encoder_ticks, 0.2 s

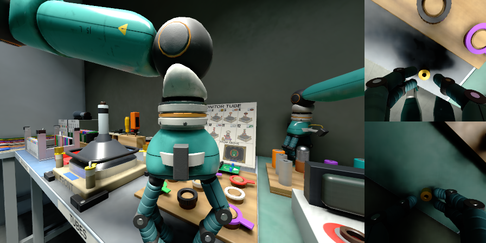R joints 95 78 -72 53 95 -77 -94, 619 -540 36, 11 -5 -99, -3 100 -6, 26, tips 0 -22 146, 12 21 146, -12 21 147. L joints 126 35 -92 121 -88 72 12, 335 -30 36, 1 0 -100, -17 -99 0, 26, tips 0 22 145, 12 -21 147, -12 -21 147. Torso joints 364. Base. Head -7 2. Camera 183 -11 195, 99 -12 -4, -12 -99 0
3128,2930,1232,2647,3125,1177,973,26,0,-22,146,12,21,146,-12,21,147,3483,2443,1000,3420,1044,2869,2187,26,0,22,145,12,-21,147,-12,-21,147,364,0,0,2048,1969,2072

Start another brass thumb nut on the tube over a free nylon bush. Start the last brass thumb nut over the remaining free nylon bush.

3114,2919,1234,2635,3124,1191,968,26,0,-22,146,12,21,146,-12,21,147,3469,2435,988,3416,1022,2861,2192,26,0,22,145,12,-21,147,-12,-20,147,364,0,0,2048,1970,2072
